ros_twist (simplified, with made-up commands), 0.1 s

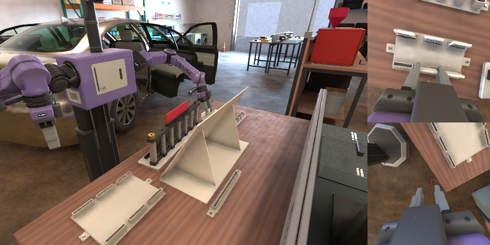R 370 -430 211, 0 0 -100, 91 -42 0, 29. L 480 423 35, 37 -1 -93, -2 -100 0, 41. Base. Camera 992 -650 537, -49 75 -45, 84 54 -1

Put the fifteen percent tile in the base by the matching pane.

right_twist: {linear: {x: 0.000, y: 0.000, z: 0.000}, angular: {x: 0.00, y: 0.00, z: 0.00}}
right_gripper: {position: 0.029}
left_twist: {linear: {x: 0.000, y: 0.000, z: 0.000}, angular: {x: -0.04, y: -0.03, z: 0.00}}
left_gripper: {position: 0.031}
cmd_vel: {linear: {x: 0.000, y: 0.000}, angular: {z: 0.00}}
